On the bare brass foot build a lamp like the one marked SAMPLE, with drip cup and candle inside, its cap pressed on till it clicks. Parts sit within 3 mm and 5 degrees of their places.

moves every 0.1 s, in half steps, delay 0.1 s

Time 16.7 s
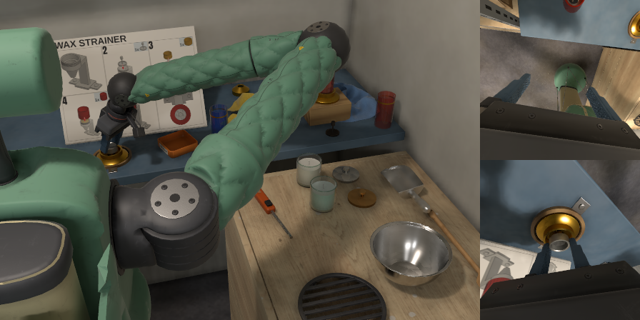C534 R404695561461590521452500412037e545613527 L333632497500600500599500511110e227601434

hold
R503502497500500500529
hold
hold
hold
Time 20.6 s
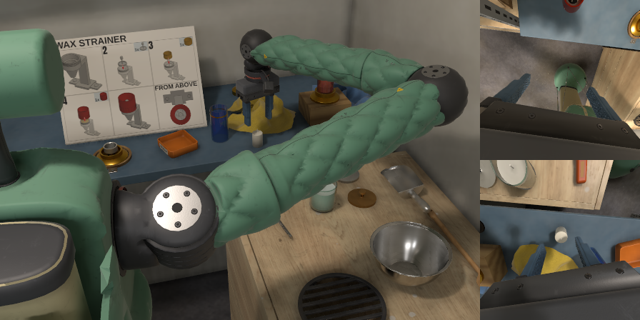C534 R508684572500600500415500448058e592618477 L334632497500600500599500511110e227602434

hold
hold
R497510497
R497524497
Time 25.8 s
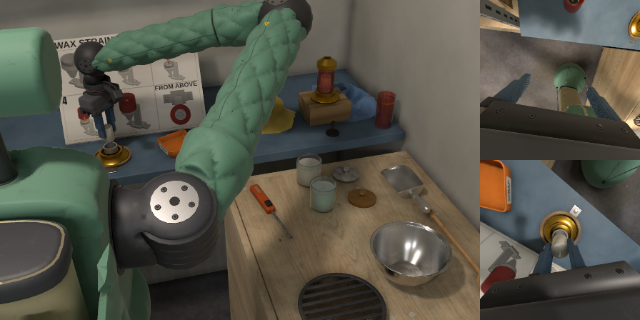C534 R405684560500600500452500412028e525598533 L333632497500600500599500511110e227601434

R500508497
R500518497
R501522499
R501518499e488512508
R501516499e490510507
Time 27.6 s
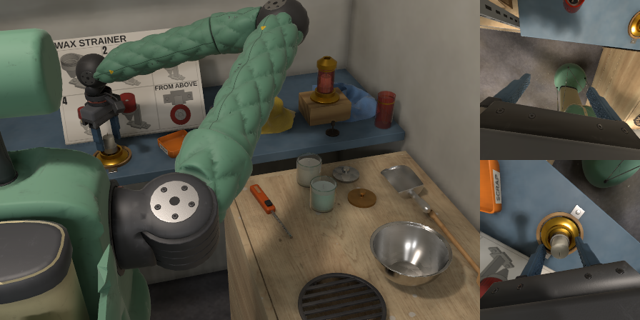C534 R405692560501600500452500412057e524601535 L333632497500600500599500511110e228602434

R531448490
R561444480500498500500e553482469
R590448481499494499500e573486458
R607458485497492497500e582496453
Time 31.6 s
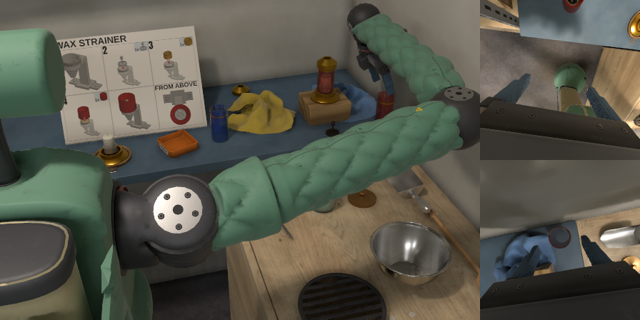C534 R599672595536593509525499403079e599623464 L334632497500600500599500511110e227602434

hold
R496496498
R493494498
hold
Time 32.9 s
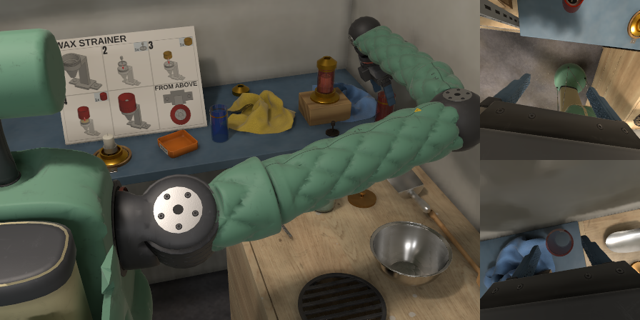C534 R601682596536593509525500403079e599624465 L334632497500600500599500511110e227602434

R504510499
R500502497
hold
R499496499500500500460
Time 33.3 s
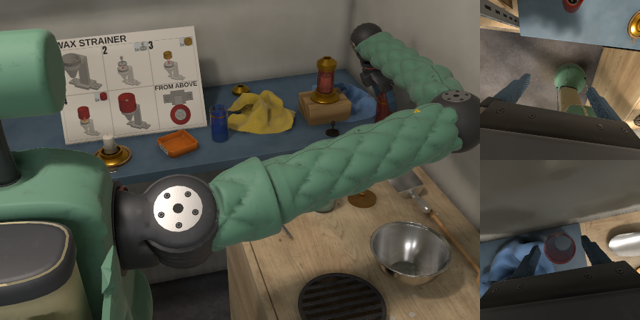C534 R602685596536593509525500403079e599625465 L334631497500600500599500511110e227602434

R499496499500500500460
R499496499500500500460
R499496496500500500460
R497494497500500500490
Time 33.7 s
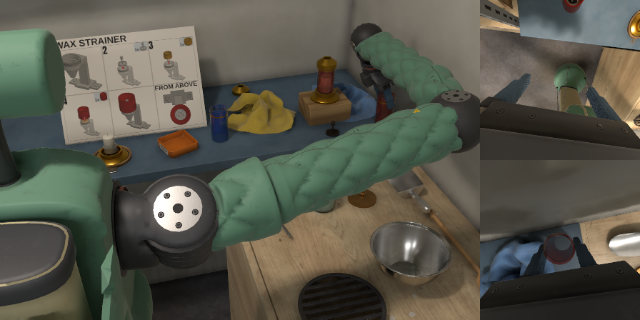C534 R602685596536593509525500403050e599625465 L334632497500600500599500511110e227602434

R493478493500500500490
R485460487500500500490
R463442472501496499500
R439434462501494499500
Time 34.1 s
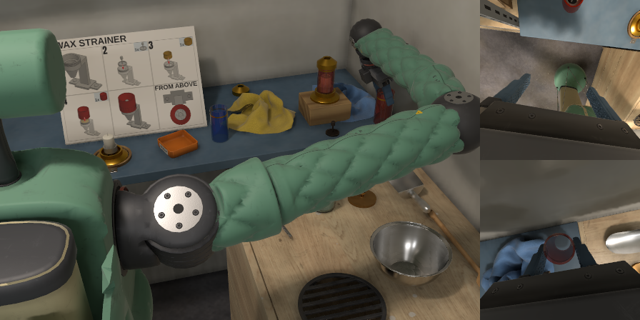C534 R600681594536593509525500403051e599625464 L334632497500600500599500511110e227602434

R416434458500490500500
R404442459499488501500
R396450466499486501500
R395458470499484501500
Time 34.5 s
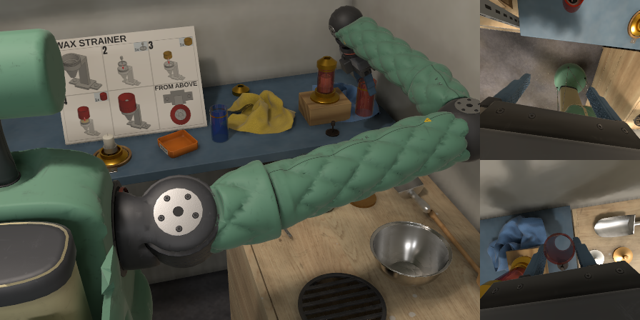C534 R583668586536593513533501405051e601626459 L333631497500600500599500511110e227602434

R392462473499482499500
R389462473500482500500e490476521
R388466474499482501500e487472527
R386468476499480501500e484470532
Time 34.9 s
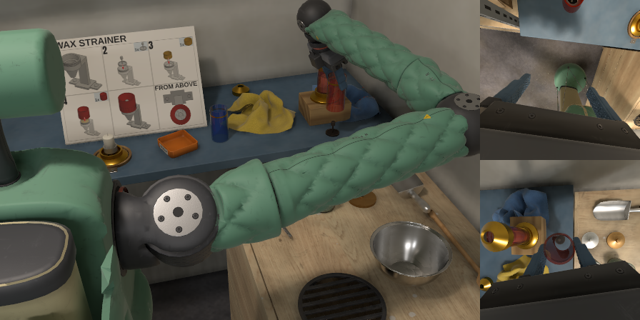C534 R560661581534592517544501410051e601624460 L334632497500600500599500511110e227602434

R386474478500480500500e482472536
R383474478500478500500e479466539
R385478480499478501500
R382478480499478501500
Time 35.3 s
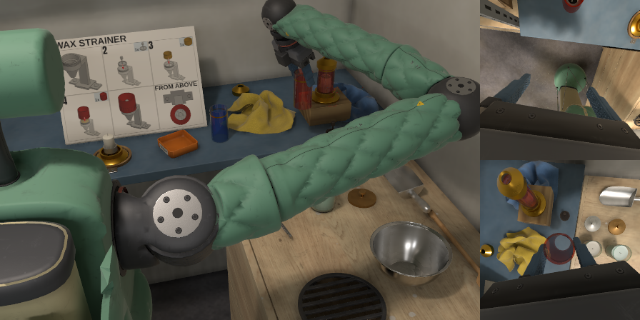C534 R537656577531592522557500418051e598618465 L334632497500600500599500511110e227602434

R382480480500478500500
R382480483500478500500e465460556
R382482483500478500500e460454557
R383484481499478501500e456456558
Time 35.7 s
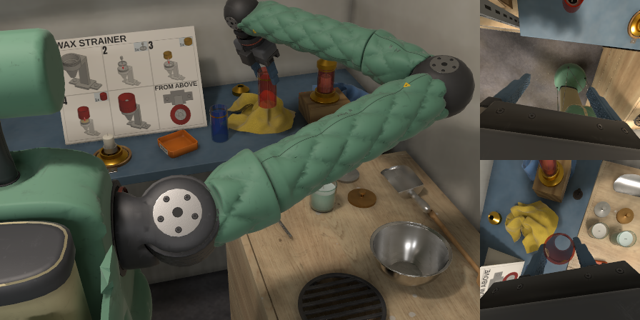C534 R512653573528592526570500428051e592611474 L334631497500600500599500511110e227602434

R382486483500478503500e453460561
R384486485501478501500e449460562
R383490484500478500500e444462566
R382492483500478500500e437462568
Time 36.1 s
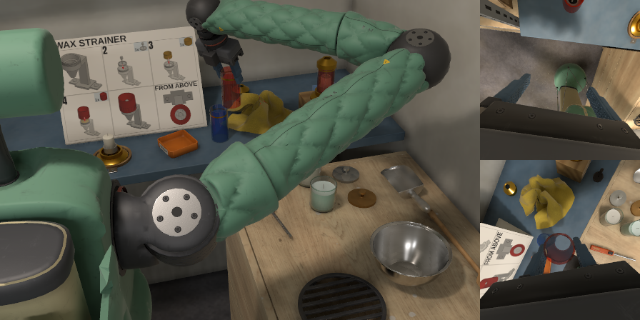C534 R487650570522592531580500440051e584603485 L333632497500600500599500511110e227602434

R384492485500480500500e436462566
R384492485500480500500e432464567
R383494484499480501500e426466567
R383498484500480503500e422468566
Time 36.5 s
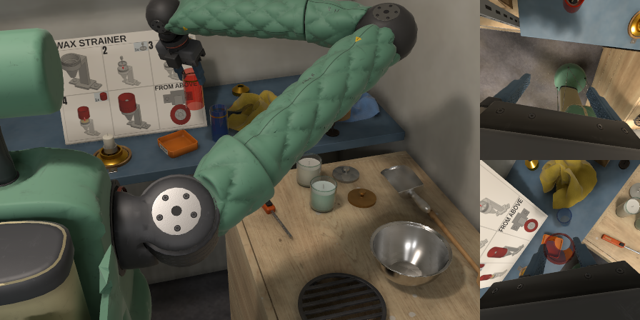C534 R463649568518593533588500453051e571594498 L333632497500600500599500511110e227602434

R387500486501482501500e418474564
R384502485500482500500e412476567
R387504486500484500500e409480564
R386508484501486501500e405482562
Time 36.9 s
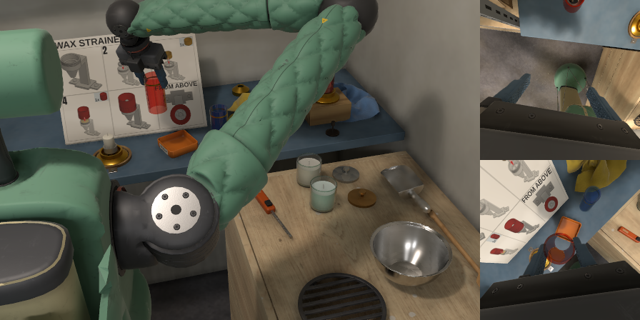C534 R438650565514593535594500465051e554587511 L333632497500600500599500511110e227602434

R387514486501488501500e401490561
R393518486500490500500e401496558
R410524489e409500550
R427528489e424506542
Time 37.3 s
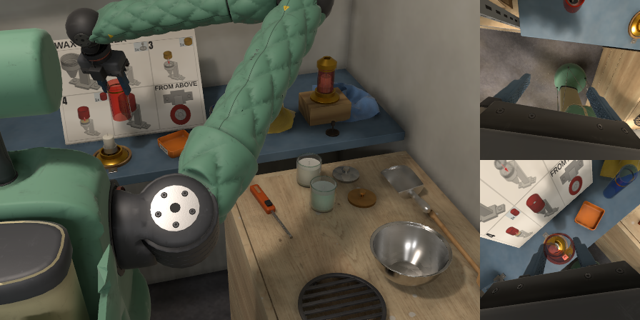C534 R414654562511593536596499472051e534584522 L333632497500600500599500511110e227602434

R454524492e447512531
R476518492e470512520
R493508496e487510512
Re491508508
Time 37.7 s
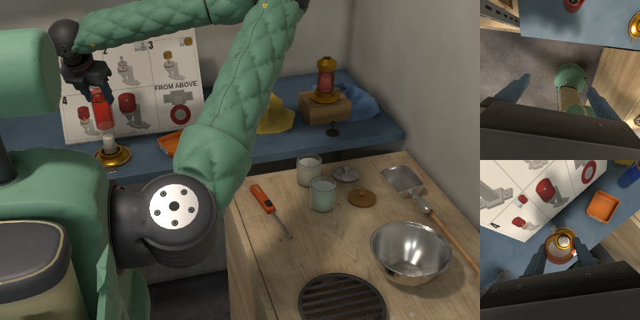C534 R405659561511593536596500473051e523584528 L333632497500600500599500511110e228601434

hold
hold
hold
R503498497
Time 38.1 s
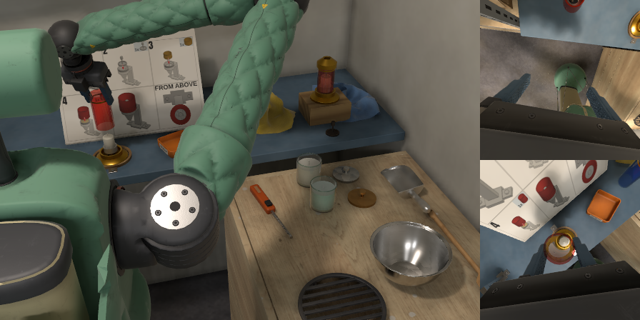C534 R405660561510593536596500473051e522584529 L333632497500600500599500511110e228601434

R507498496
R509498497
hold
hold
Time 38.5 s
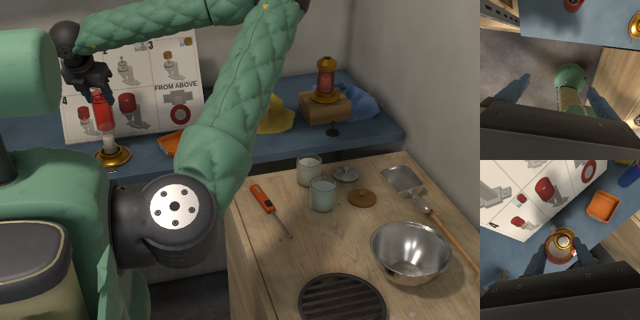C534 R405660561511593536596500473051e523584528 L333632497500600500599500511110e228601434

hold
R500510497
R500524494499500501500
R502538496
R503546497
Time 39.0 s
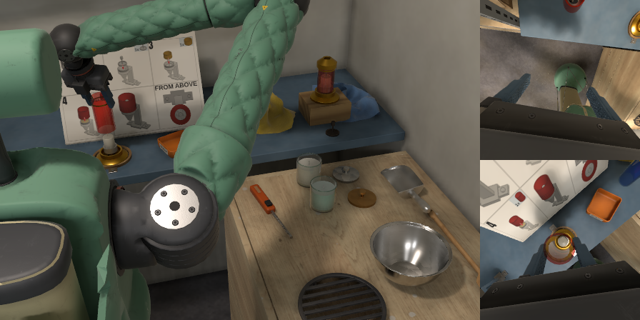C534 R405663561510593536596500473051e523586529 L333632497500600500599500511110e227601434

R501554499e490528518
R501556499501498501500e485526517
R502544496e490526515
R502530496
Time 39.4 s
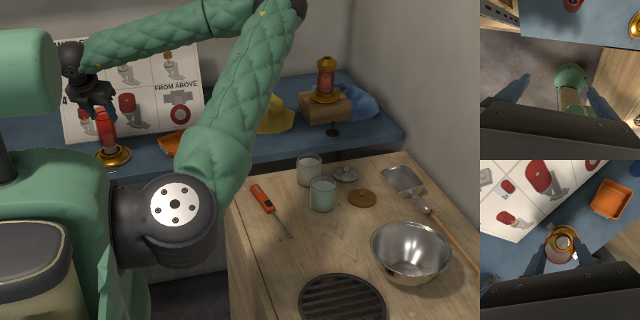C534 R405674561510593536596500473051e522591532 L333632497500600500599500511110e228601434

R503518497
R503514497
R503514497
R501514499
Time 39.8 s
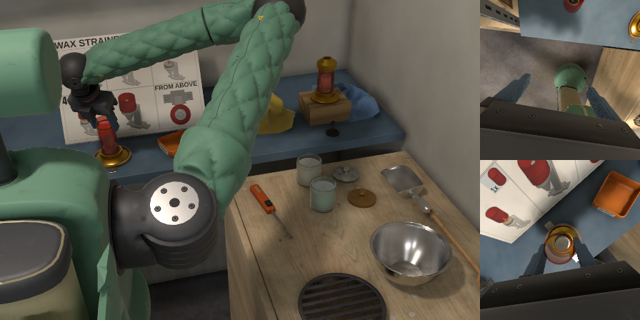C534 R405680561509593536596501473051e521594533 L333632497500600500599500511110e227601434

R501508499
hold
hold
R503498497500500500528
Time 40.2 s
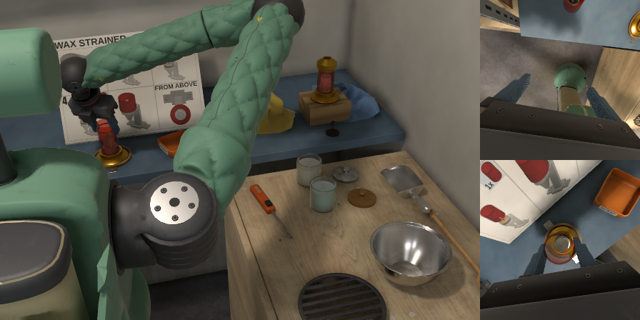C534 R405682561510593536596500473051e521595534 L333632497500600500599500511110e227601434

hold
hold
hold
R503498500
hold
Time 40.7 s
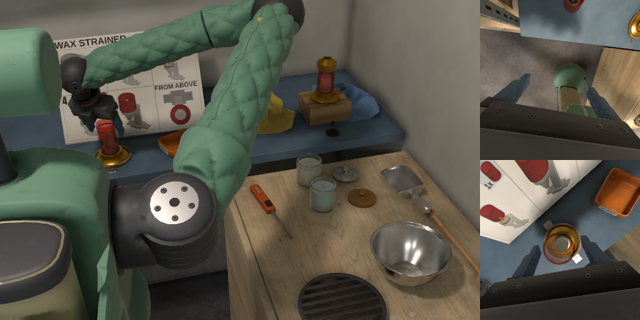C534 R405682561510593536596500473079e521595534 L333632497500600500599500511110e228601434

R501488499
R503468497
R517450506
R542440524499500501500e540484476
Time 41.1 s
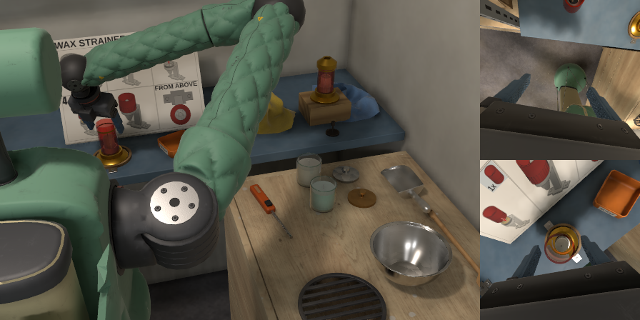C534 R405679561510593536596500473079e521594533 L333632497500600500599500511110e227601434

R568442540496498501500e565490466
R588454546496496501500
R596466549496494501500
R599474549496492501500
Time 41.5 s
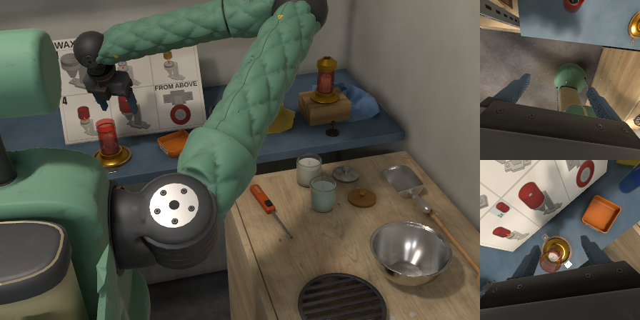C534 R418669568508594534597500475079e535592526 L333632497500600500599500511110e228601434

R600480551493492501508e572524462
R600484551493492501500e565524464
R598488551493492501500e557528468
R600492554493492501500e553530469
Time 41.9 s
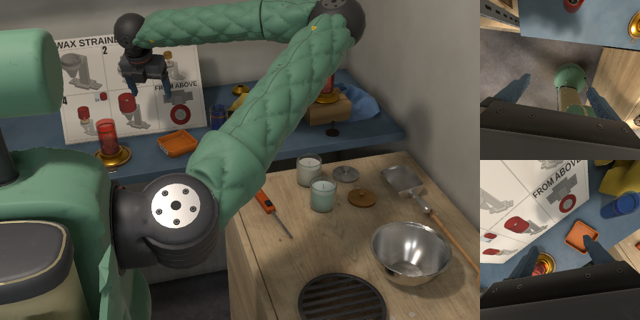C534 R438664579505595530598501481087e552596517 L333632497500600500599500511110e227602434

R600496557493492501500e546530473
R597498556493492501500e537530478
R596502558492492500500e530528482
R595504559492490500500e520524489
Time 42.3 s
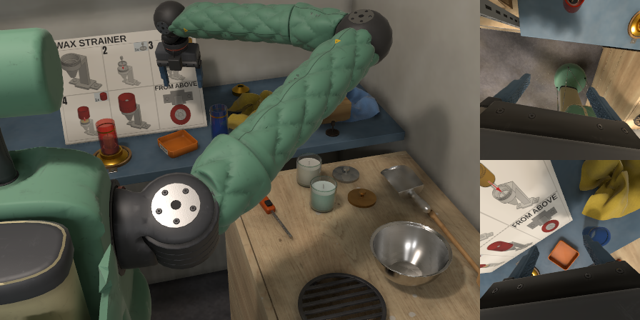C534 R459664592503597525599501487087e564602509 L333632497500600500599500511110e227602434

R593506563494490500500
R592510565494492500500
R586516567493492498500
R581520572492492500500
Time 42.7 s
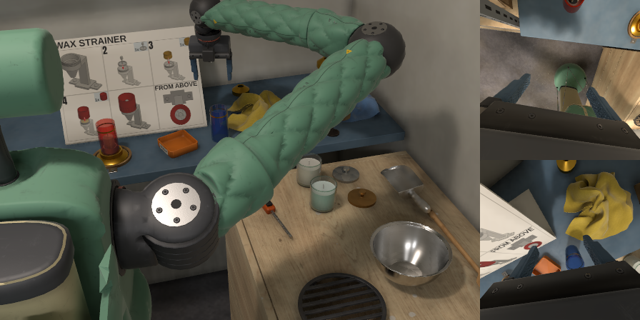C534 R479666605501598519600501494087e569607506 L333632497500600500599500511110e227602434

R576524577493492501500e479518528
R567530580494492500500
R554534586496492498500
R541542590496492498500
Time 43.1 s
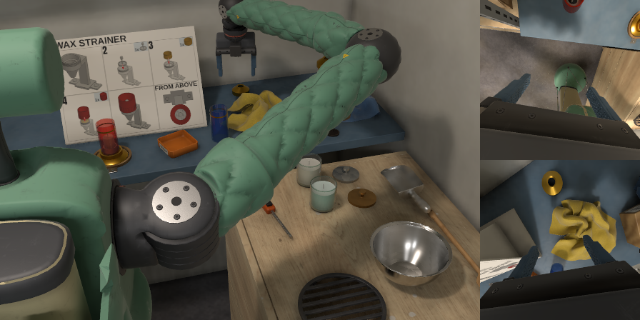C534 R495671622499599513600501500087e567611509 L333632497500600500599500511110e227601434

R522546590496494498500
R503552591496496498500e412530578
R484552584499496499500e406534578
R471546571e410532568
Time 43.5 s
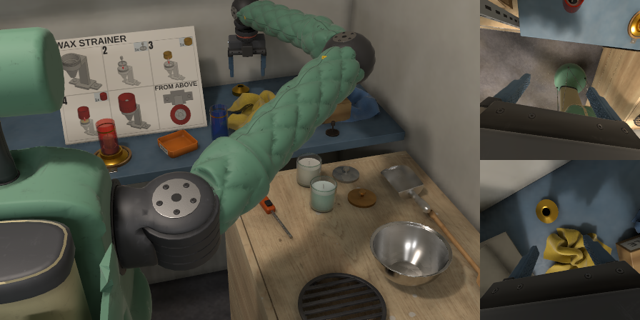C534 R501682641499600509600501505087e555617521 L333632497500600500599500511110e227602434

R470534550
R477520530501500499500
R487508512
hold
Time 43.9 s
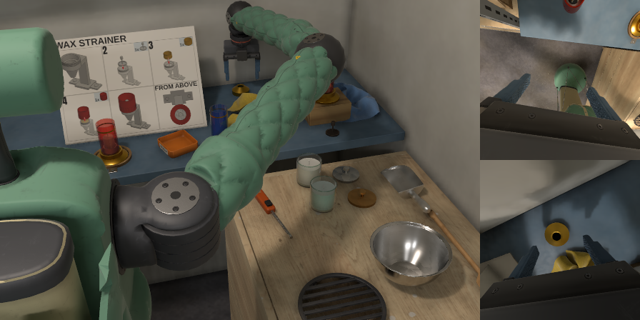C534 R496690653499600508600500506087e543621530 L333632497500600500599500511110e227602434

R500498500
hold
hold
hold
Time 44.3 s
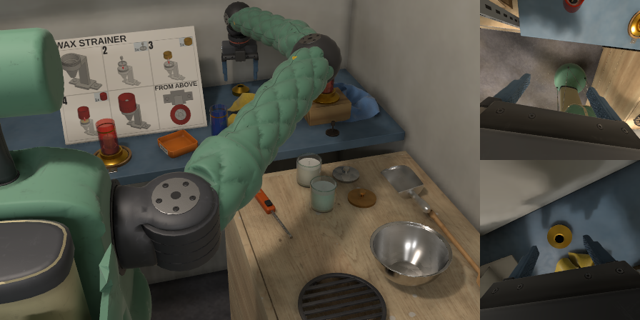C534 R495691654500600508600500506087e541621531 L333632497500600500599500511110e227602434

R500496497
hold
R500496497
R500496497
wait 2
R500514497
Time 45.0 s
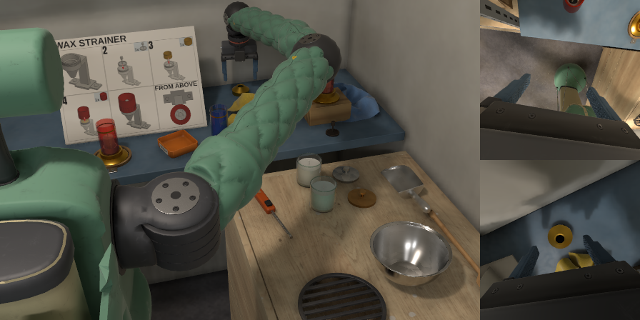C534 R495691654500600508600500506087e541621531 L333632497500600500599500511110e227602434

R499532499
R500546500
R501546501501500501500
R500536500
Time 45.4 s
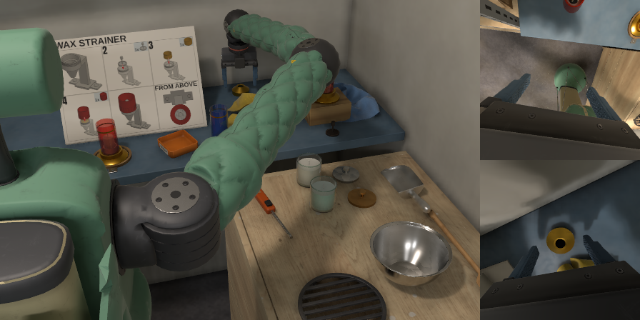C534 R495698654500600508600500506087e541624532 L333632497500600500599500511110e227602434

R501520499
R500508497
hold
hold
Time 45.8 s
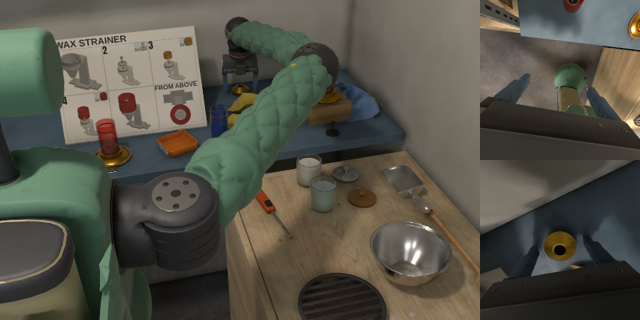C534 R495703655499600509600501506087e541627532 L333632497500600500599500511110e227602434

R500496497500500500460
R501496499500500500460
R501496499500500500460
R500498497500500500460
R500498497500500500460
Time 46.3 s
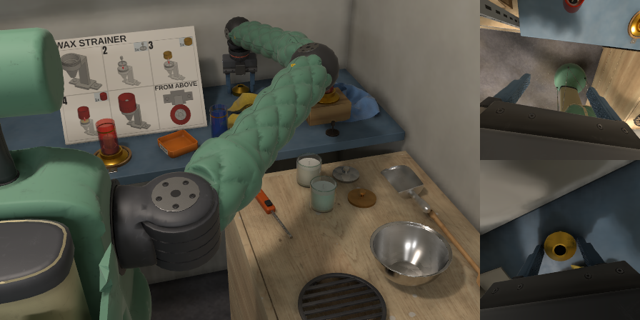C534 R495703655499600509600500506058e541627532 L333632497500600500599500511110e227602434

R500496497500500500490
R500494497500500500490
R502478496500500500490
R502456490
R502426479
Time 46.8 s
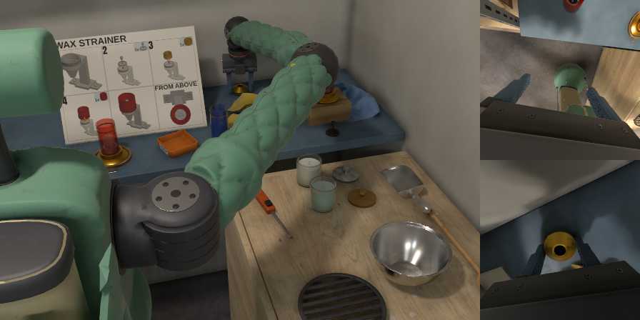C534 R495701655499600509600500506058e541627532 L333632497500600500599500511110e227602434

R499404467e507460490
R494392459e510452485
R487394452e512456483
R482398446e513462482
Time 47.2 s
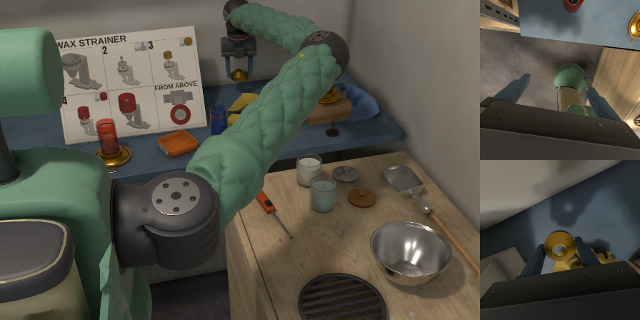C534 R494684649499600509600501506058e546617527 L333632497500600500599500511110e227602434

R475402438e513458479
R468410434
R461412427
R451424422
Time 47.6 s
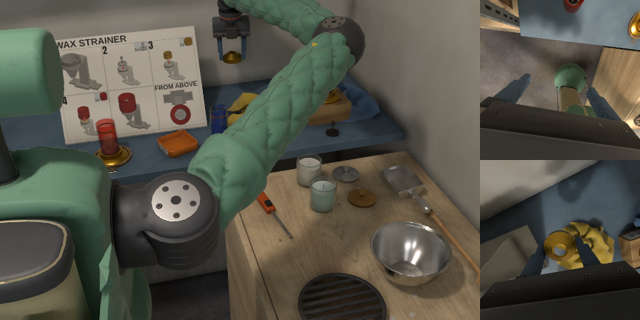C534 R489663636499600509600500506058e552607520 L333632497500600500599500511110e227602434

R444430418
R440442416
R436452415e499474490
R432460413e495474494
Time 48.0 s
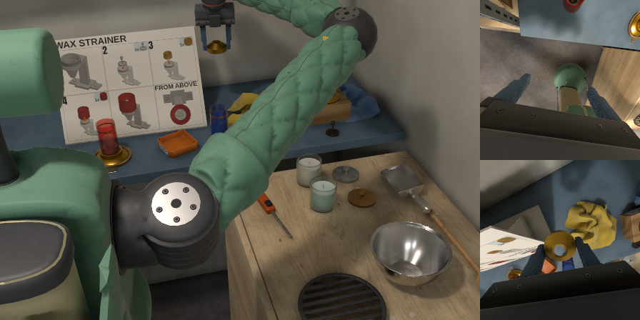C534 R478649620499600509600500506058e557601515 L333632497500600500599500511110e227602434

R427466412e492478497
R425476412e489484503
R423484413e484486507
R419494414e480486511
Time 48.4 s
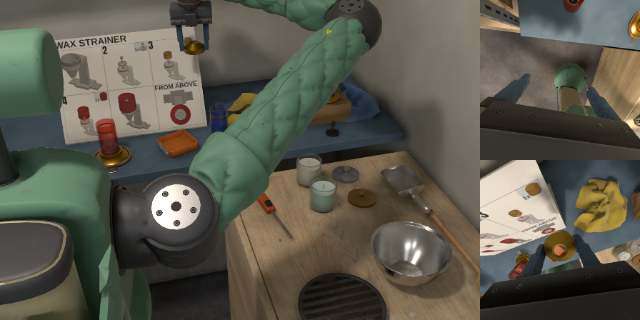C534 R463642602499600509600500506058e557595512 L333632497500600500599500511110e227602434

R419502417e473486515
R416508417e467486520
R416514420e463490524
R416522423e458492529
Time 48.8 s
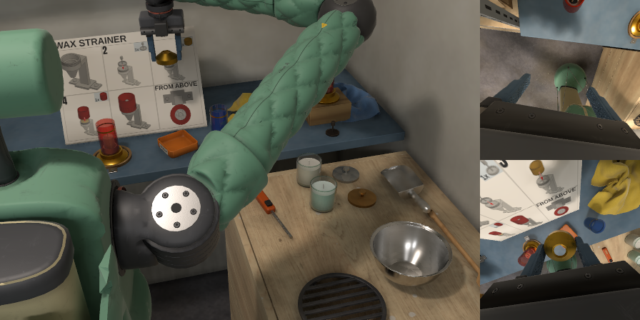C534 R445643584499600509600500506058e553591513 L333632497500600500599500511110e227602434

R414530424e451494533
R417536433e447496537
R415546437e439502541
R417556447e435508545
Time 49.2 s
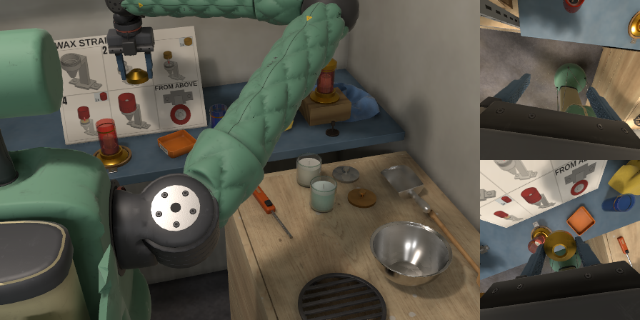C534 R427649569500600509600500506058e545588518 L333632497500600500599500511110e227602434

R422564458e434514546
R434566471
R449560484
R468542495
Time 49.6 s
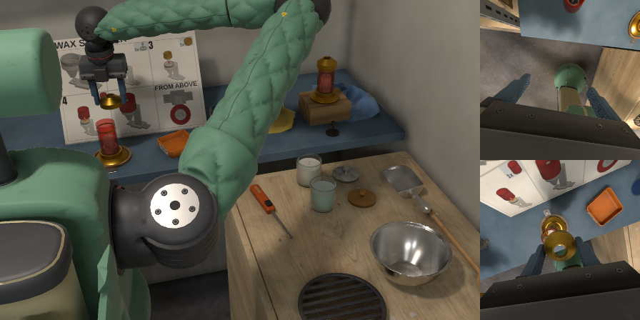C534 R410662561500600509600500506058e532589526 L333632497500600500599500511110e227601434

R483526500
R494512500
hold
hold
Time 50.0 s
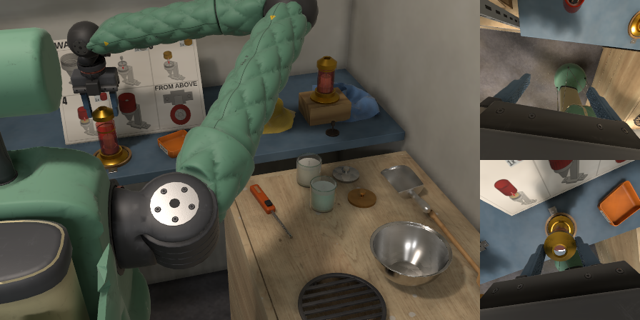C534 R405670560499600509600500506058e527592530 L333632497500600500599500511110e228601434

hold
hold
hold
R504496499
hold
